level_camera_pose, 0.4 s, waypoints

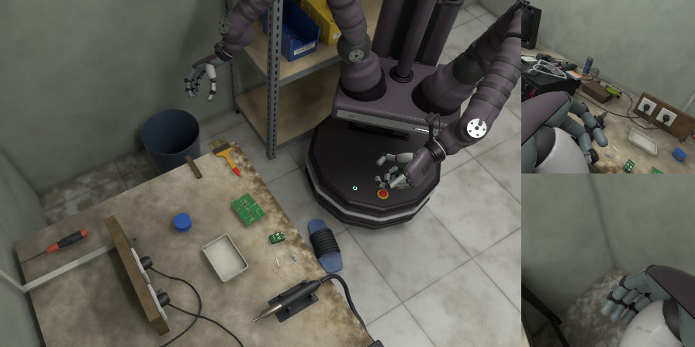R -206 1168 1071, -17 69 -70, -88 21 42, 57, tips 15 8 140, 21 79 140, 4 81 140, -12 81 136, -27 84 121. L 308 1049 683, -83 52 19, 26 7 96, 24, tips 15 -12 123, 15 -68 122, 7 -35 80, -9 -32 70, -22 -32 63. Camera 1965, 0 84 54, 100 0 0
R448792518483569430412521542057t500500500i500500500m500500500r500500500l500500500 L577762421417552519526507596024t500500500i500500500m500500500r500500500l500500500

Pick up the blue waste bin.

R441805520470577443415506553063t500496500i500501500m500500501 L565765426423557529538503593016t500491498i501507498m500499498r500499499l500500499
